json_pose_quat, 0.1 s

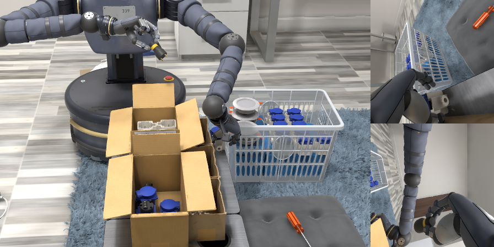R 409 119 632, 59 62 -51, -38 78 51, 14, tips 16 31 124, 25 59 126, 7 62 125, -10 43 56, -22 42 51. L 522 354 306, -39 -28 -88, 32 -93 15, 60, tips 15 -8 124, 24 -83 125, 6 -83 125, -10 -40 60, -21 -39 54. Camera 1984 111 1254, -86 7 -51, 7 100 1
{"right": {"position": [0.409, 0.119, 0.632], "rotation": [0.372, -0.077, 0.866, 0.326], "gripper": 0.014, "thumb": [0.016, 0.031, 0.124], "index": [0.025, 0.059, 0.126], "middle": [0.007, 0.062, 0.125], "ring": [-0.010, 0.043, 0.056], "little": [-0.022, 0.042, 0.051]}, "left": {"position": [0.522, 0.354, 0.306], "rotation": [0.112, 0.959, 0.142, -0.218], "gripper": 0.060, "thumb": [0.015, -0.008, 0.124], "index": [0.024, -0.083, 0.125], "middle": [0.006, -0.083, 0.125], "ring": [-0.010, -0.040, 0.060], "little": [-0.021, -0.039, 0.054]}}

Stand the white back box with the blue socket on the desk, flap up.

{"right": {"gripper": 0.001, "thumb": [0.019, 0.065, 0.109], "index": [0.021, 0.041, 0.118], "middle": [0.005, 0.045, 0.117], "little": [-0.021, 0.042, 0.051]}, "left": {"thumb": [0.015, -0.009, 0.124], "index": [0.024, -0.084, 0.125], "middle": [0.006, -0.084, 0.125], "ring": [-0.010, -0.040, 0.062], "little": [-0.022, -0.039, 0.056]}}
